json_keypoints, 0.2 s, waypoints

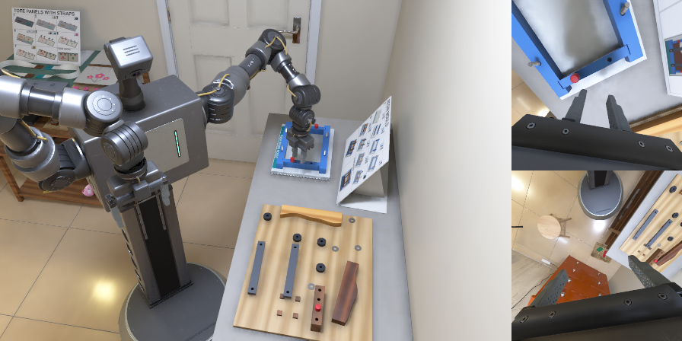R 363 -132 495, 0 0 -100, 0 100 0, 110. L 97 596 110, 0 0 -100, 100 6 0, 37. Base. Camera 1115 -320 1282, -61 42 -67, 58 82 -1
{"right": {"points": [362.9, -131.7, 614.9, 363.0, -196.5, 494.9, 363.0, -66.5, 495.0]}, "left": {"points": [96.3, 596.1, 229.8, 124.9, 597.9, 109.9, 68.3, 594.3, 109.7]}, "base": [0.0, 0.0, 0.000]}

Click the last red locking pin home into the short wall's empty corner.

{"right": {"points": [364.6, -130.5, 614.5, 364.6, -195.4, 494.4, 364.5, -65.4, 494.5]}, "left": {"points": [163.6, 581.4, 229.6, 194.0, 583.2, 109.6, 132.9, 579.2, 109.7]}}
